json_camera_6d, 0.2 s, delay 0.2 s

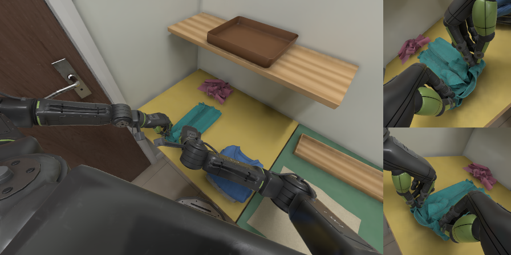R -42 59 612, -27 41 87, 18 -87 46, 0, tips 14 44 124, 22 51 126, 3 55 125, -12 46 121, -27 49 110. L -115 29 659, 14 58 80, -83 51 -23, 0, tips 15 -39 125, 21 -52 126, 4 -54 124, -13 -48 122, -27 -49 109. Base. Head 20 56. Camera 600, 0 -56 -83
{"right": {"position": [-0.042, 0.059, 0.612], "rotation": [-0.946, -0.279, -0.166, 0.176, -0.871, 0.459], "gripper": 0.000, "thumb": [0.014, 0.044, 0.124], "index": [0.022, 0.051, 0.126], "middle": [0.003, 0.055, 0.125], "ring": [-0.012, 0.046, 0.121], "little": [-0.027, 0.049, 0.110]}, "left": {"position": [-0.115, 0.029, 0.659], "rotation": [0.540, 0.631, -0.557, -0.829, 0.511, -0.225], "gripper": 0.000, "thumb": [0.015, -0.039, 0.125], "index": [0.021, -0.052, 0.126], "middle": [0.004, -0.054, 0.124], "ring": [-0.013, -0.048, 0.122], "little": [-0.027, -0.049, 0.109]}, "base": [0.000, 0.000, 0.000], "head": [0.345, 0.976]}

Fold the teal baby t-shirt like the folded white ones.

{"right": {"position": [-0.039, 0.057, 0.612], "rotation": [-0.946, -0.279, -0.166, 0.176, -0.871, 0.459], "gripper": 0.000, "thumb": [0.017, 0.060, 0.117], "index": [0.020, 0.040, 0.122], "middle": [0.004, 0.050, 0.123], "ring": [-0.012, 0.046, 0.121], "little": [-0.027, 0.049, 0.110]}, "left": {"position": [-0.109, 0.006, 0.645], "rotation": [0.547, 0.627, -0.554, -0.825, 0.518, -0.228], "gripper": 0.000, "thumb": [0.017, -0.062, 0.117], "index": [0.020, -0.040, 0.122], "middle": [0.004, -0.052, 0.123], "ring": [-0.013, -0.048, 0.122], "little": [-0.027, -0.049, 0.109]}, "base": [0.000, 0.000, -0.001], "head": [0.344, 0.976]}
